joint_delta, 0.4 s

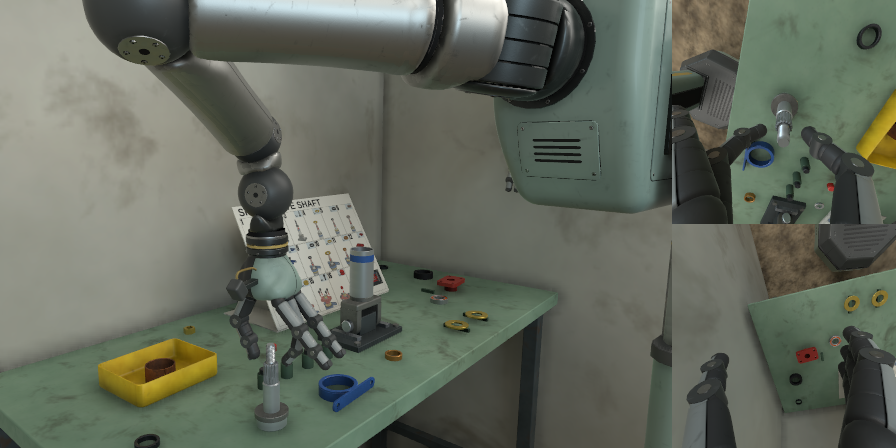R joints -16 120 3 101 -69 26 21, 435 -537 307, 0 0 -100, 0 100 0, 126, tips 0 -75 145, 23 74 147, 0 74 147, -23 74 147. L joints 101 68 -126 128 -68 -11 -11, 363 330 114, -2 0 -100, 92 39 -2, 39, tips 0 29 145, 23 -102 130, 0 -28 146, -23 -100 131. Torso joints 749. Base. Camera -249 747 423, 74 -66 -16, -66 -75 0

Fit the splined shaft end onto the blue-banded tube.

R499499500500501499500500 L363483540438568434451479t500493498i500500499m500508498r500499498 T501 B500500500
